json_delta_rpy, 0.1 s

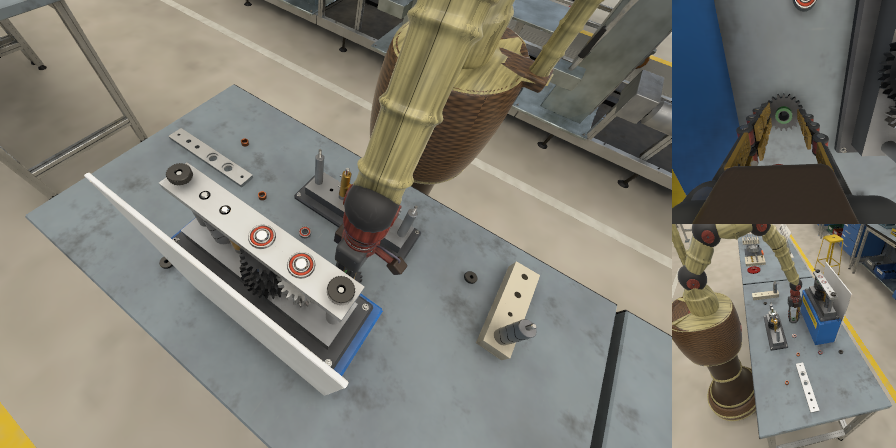R 585 83 34, 0 0 -100, -100 0 0, 44. Base. Camera 839 164 675, -46 -24 -86, -58 81 8

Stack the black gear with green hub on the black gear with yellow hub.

{"arm": {"position": {"x": 0.4, "y": -0.1, "z": 0.0}, "grip": 0.03}}
